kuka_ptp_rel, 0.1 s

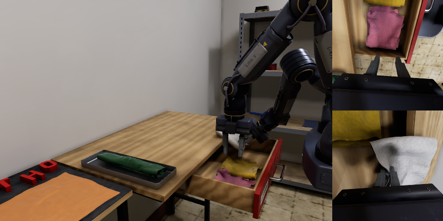R joints -62 88 -54 132 -9 -49 -29, 447 -124 771, 71 1 -70, 70 2 71, 11. L joints 6 21 2 120 -32 42 -68, 378 249 876, 0 0 -100, -100 -2 0, 40. Torso joints 490. Base. Camera 147 1035 1219, 52 -82 -24, -85 -53 -3

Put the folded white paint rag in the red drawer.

R: PTP_REL {A1 0.25, A2 -0.36, A3 0.53, A4 -0.14, A5 -1.03, A6 1.18, A7 0.10}
R: GRIP(7.6)
